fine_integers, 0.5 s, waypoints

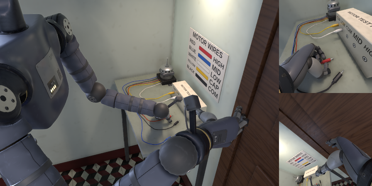R 592 -121 444, 9 96 -26, 100 -10 -1, 96, tips 15 -12 123, 21 106 124, 4 106 125, -13 107 122, -28 104 102. L 519 343 -3, 41 19 -89, 42 -91 0, 6, tips 18 -32 106, 18 -62 108, 6 -44 74, -10 -40 66, -21 -39 60. Camera 413 -597 841, -4 81 -58, 100 3 -2
59248,-12100,44388,-14841,-13352,-11277,9600,1494,-1202,12307,2112,10563,12425,395,10632,12533,-1255,10667,12163,-2814,10435,10223,51912,34334,-327,-28970,-6389,-6912,562,1771,-3230,10648,1792,-6193,10790,637,-4390,7407,-971,-4014,6635,-2098,-3874,5978

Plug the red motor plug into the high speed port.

59256,-12086,44398,-14857,-13341,-11286,9600,1492,-1200,12307,2112,10562,12425,393,10631,12533,-1256,10666,12164,-2815,10434,10224,51912,34353,-349,-28955,-6399,-6903,72,1774,-3299,10555,1866,-5681,10716,635,-4393,7420,-974,-4003,6581,-2119,-3918,5944
